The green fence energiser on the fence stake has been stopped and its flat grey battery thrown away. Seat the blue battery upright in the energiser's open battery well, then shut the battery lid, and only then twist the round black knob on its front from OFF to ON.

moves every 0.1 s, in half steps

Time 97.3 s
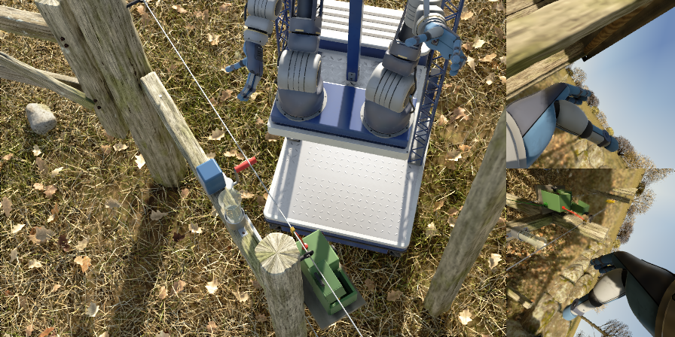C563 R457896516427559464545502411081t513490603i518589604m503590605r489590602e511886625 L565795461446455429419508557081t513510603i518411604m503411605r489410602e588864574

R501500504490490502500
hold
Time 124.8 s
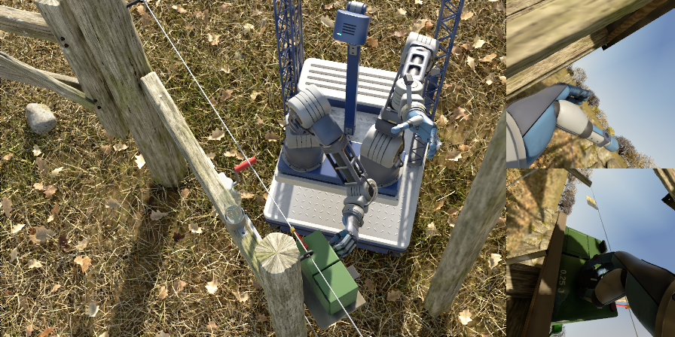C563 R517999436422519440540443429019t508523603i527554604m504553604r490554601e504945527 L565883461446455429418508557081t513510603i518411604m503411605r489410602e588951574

R509502501453498471500t516533485
R510502503459498475500t516532485m500495498
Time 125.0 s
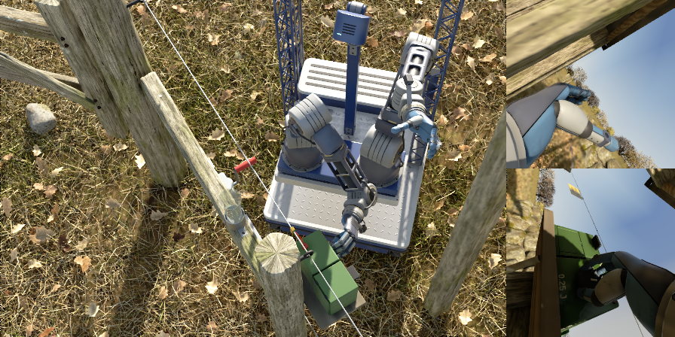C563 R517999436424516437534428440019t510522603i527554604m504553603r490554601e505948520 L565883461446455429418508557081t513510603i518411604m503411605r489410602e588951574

R510502503467498480500t516531486i490479490m500496498
R510500503477498485500
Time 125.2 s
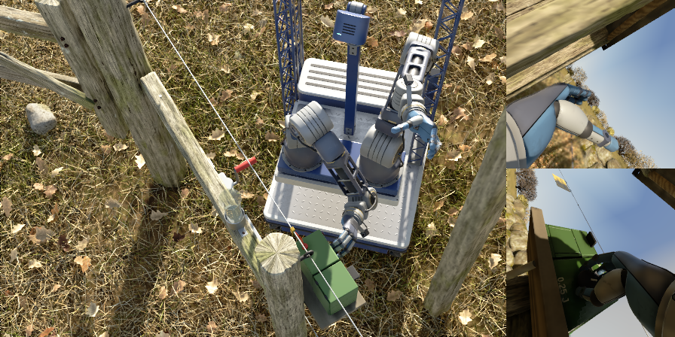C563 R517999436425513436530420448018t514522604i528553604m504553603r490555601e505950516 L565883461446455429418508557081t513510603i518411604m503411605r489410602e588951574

R510500503488498490500t514530487
R510498503493498494500t509528488r500498501
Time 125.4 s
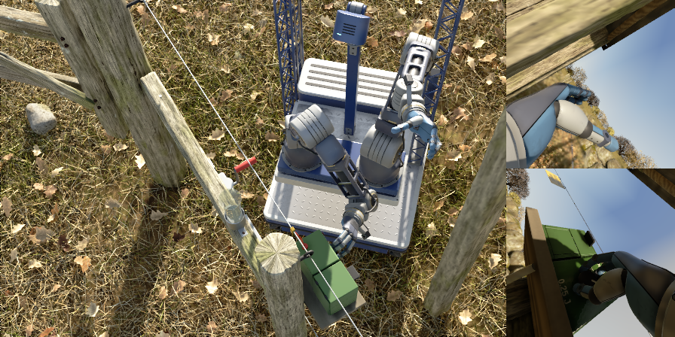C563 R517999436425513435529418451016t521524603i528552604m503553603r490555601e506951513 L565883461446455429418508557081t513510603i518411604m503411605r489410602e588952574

Rt506526489i488482492m500497499
Rt501522491
